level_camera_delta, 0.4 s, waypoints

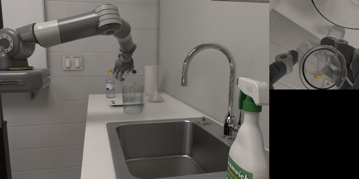R -79 134 1509, -15 62 77, -79 40 -47, 54, tips 0 -40 175, 30 20 178, 0 37 178, -30 29 178. Camera 1229, 0 16 99, 100 0 0

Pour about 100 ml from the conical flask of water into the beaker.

R493505499474499480485t500522495i500488496m500485497r500490498
